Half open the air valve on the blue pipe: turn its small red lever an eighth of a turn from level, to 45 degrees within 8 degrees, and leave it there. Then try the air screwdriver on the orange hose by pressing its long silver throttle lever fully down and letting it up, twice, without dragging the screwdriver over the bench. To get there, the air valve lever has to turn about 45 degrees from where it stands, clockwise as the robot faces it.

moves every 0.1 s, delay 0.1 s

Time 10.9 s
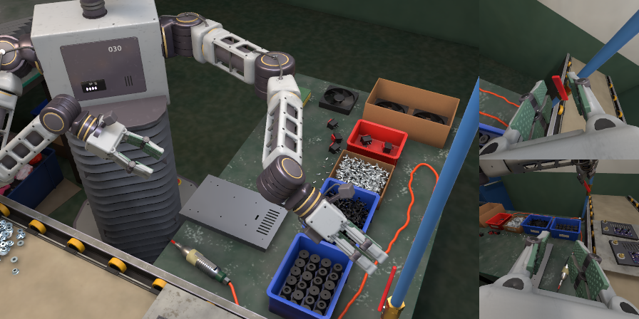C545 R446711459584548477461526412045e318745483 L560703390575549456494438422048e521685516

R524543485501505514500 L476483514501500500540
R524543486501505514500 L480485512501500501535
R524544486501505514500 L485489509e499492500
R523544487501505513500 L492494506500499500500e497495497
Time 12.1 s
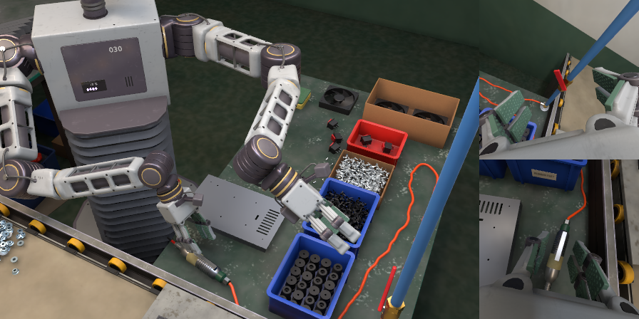C545 R471767444541586469438501422045e351741479 L550697396575549456495439421112e524681520

R499502501
hold
hold
hold
hold
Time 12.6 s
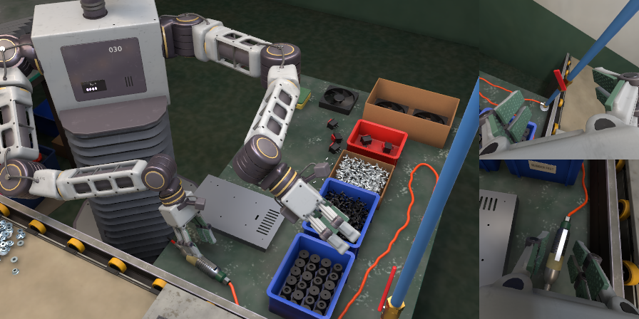C545 R472769444539587469438500422045e352742480 L550697396575549456495439421112e524681520

R499498501
R499497501
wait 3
R500500498500501500460
R502502495500501500460
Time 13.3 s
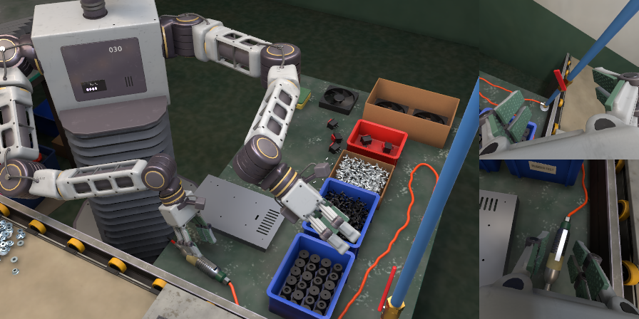C545 R472769444539587469438500422045e352741480 L550697396575549456495439421112e524681520

R502504494500501500460
R502504495500501500471
R501505497
R500507499
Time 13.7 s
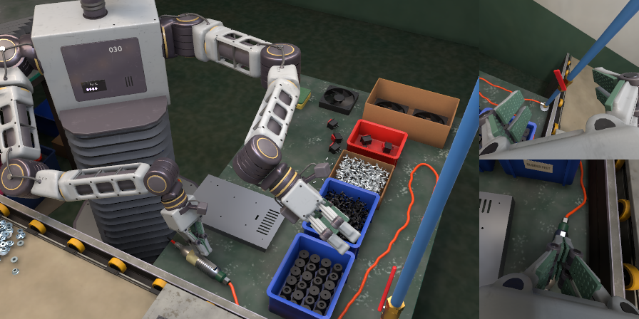C545 R473771442538587468436500423000e353741480 L550697396575549456495439421112e524681520

R499510500
R499510501
R499508501e502506505
R499508501
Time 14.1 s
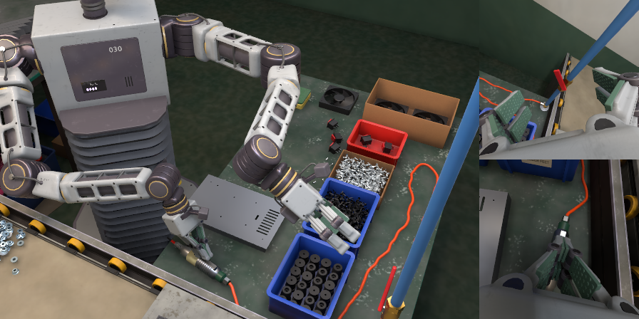C545 R473775441538587468436500423000e353742481 L550697396575549456495439421112e524681520

R499510501
R499510501
R499511501
R499511501
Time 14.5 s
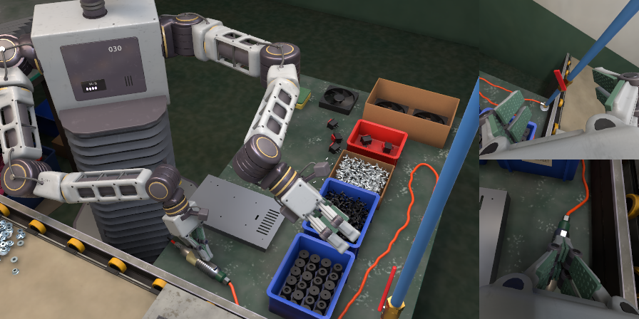C545 R473776441539587468436500423000e354743482 L550697397575549456495439421112e524681520

R499511501
R499511501500501500500
hold
hold
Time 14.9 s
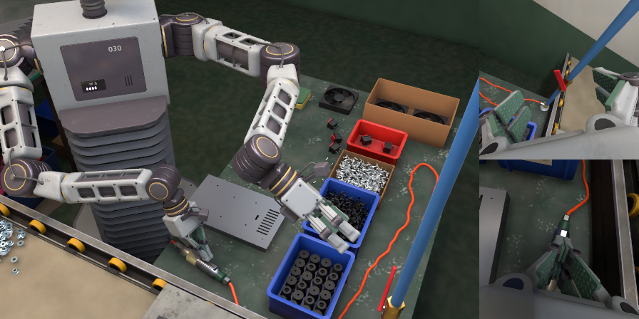C545 R473776441538586468436500423000e354743482 L550697397575549456495439421112e524681520

R499509501
R499503501
R499495501
R499491501
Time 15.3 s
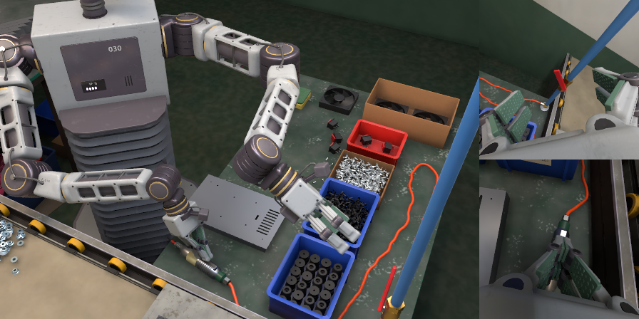C545 R473776441538587467436500423000e354743482 L550697396575549456495439421112e524681520

R499490501
R499492501
R498499501
R498507501
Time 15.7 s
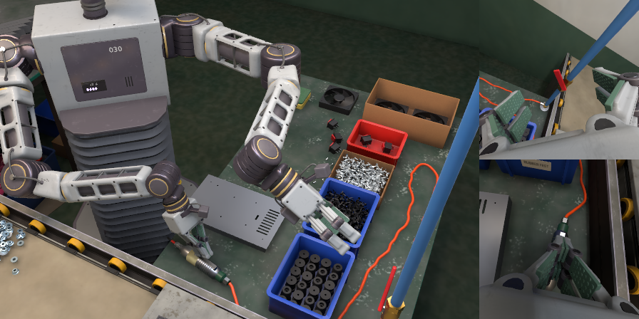C545 R473773441538587468436500423000e354742481 L550697396575549456495439421112e524681520

R499510501 L499498501
R499508501
R499509501
R499510501
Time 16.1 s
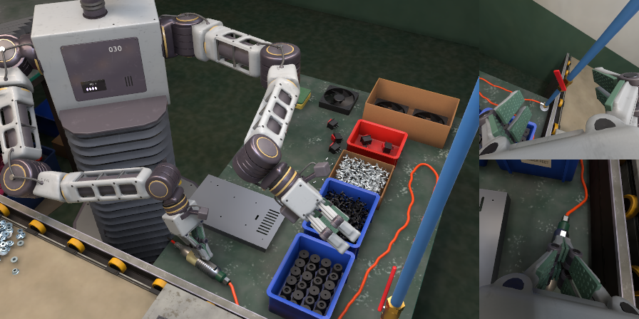C545 R473775441538586467436500424000e354743481 L550697396575549456495438421112e524681520

R499510501
R499511501
R499512501
R499512501
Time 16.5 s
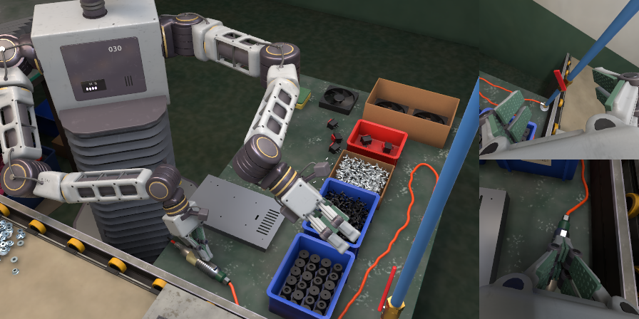C545 R473776441538586467436500423000e354743482 L550697396575549456495439421112e524681520

hold
hold
R499504501
R499496501501500500540
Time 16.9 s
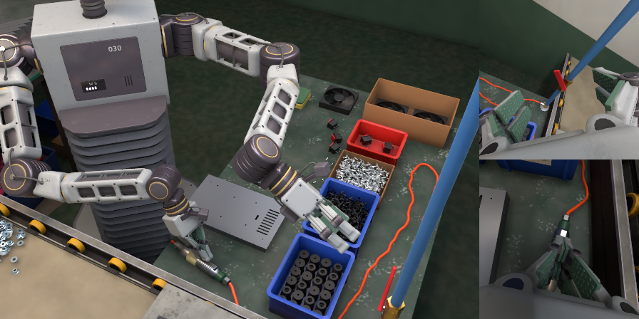C545 R473776441538586467436500423000e354743482 L550697397575549456495439421112e524681520

R499488501500500500540
R499480501500500500540
R497463502500500499540
R495451504500500500540
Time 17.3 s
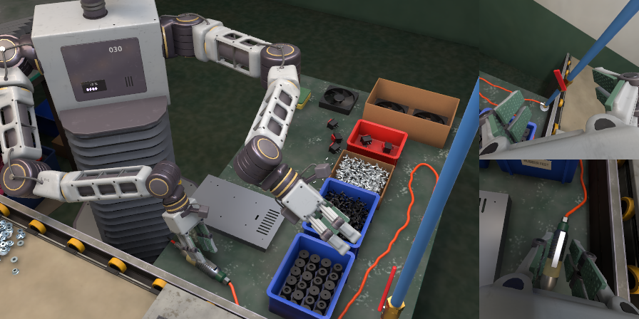C545 R473772441538587468436500423043e354741480 L550697396575549457495439421112e524681520

R493449505499500500540e504485492
R492456507500500500540e503488494
R494473505500500500525
hold
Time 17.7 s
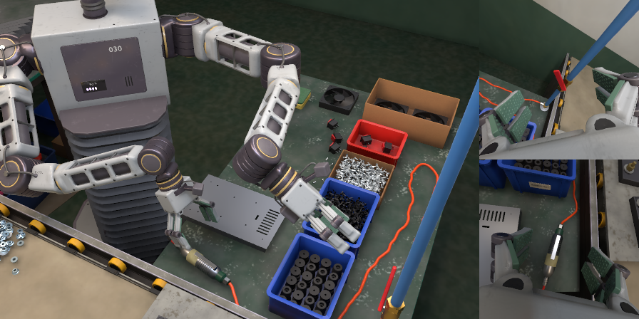C545 R471752443538587468436500423106e354736477 L550697396575549456495439421112e524681520

hold
hold
hold
hold
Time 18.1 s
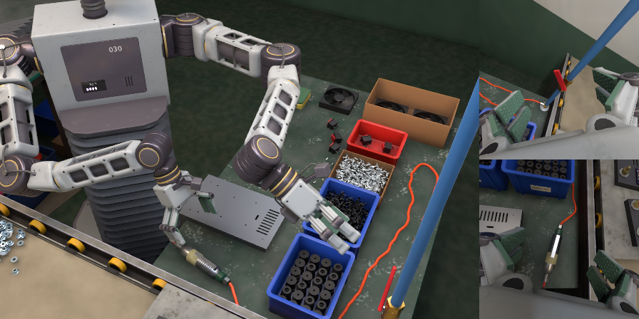C545 R470750443538587468436500423112e354735476 L550697396575549456495439421112e524681520

hold
hold
hold
hold
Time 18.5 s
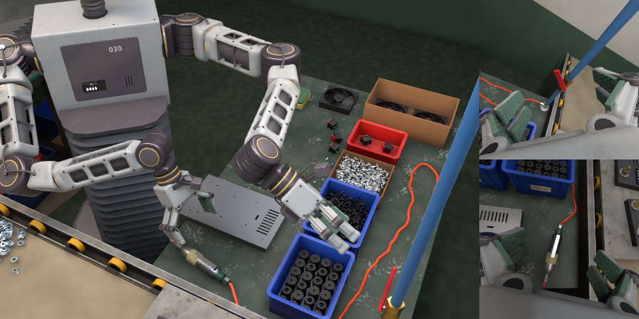C545 R470750443538587468436500423112e354735476 L550697396575549456495439421112e524681520

hold
hold
hold
hold
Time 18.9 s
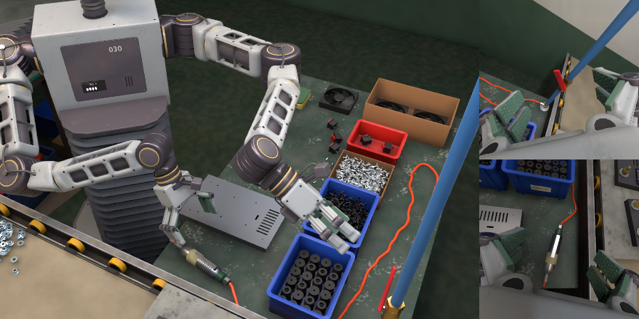C545 R470750443538587468436500423112e354735476 L550697396575549456495439421112e524681520

hold
hold
hold
hold
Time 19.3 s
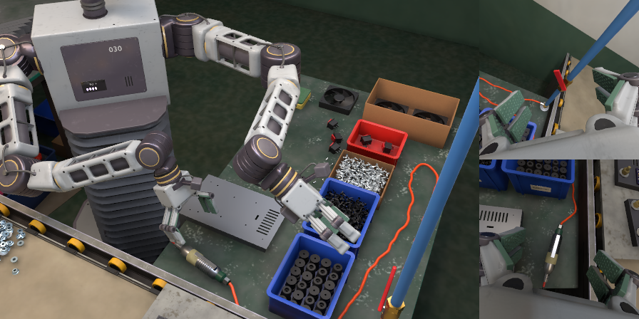C545 R470750443538587468436500423112e354735476 L550697396575549456495439421112e524681520

done
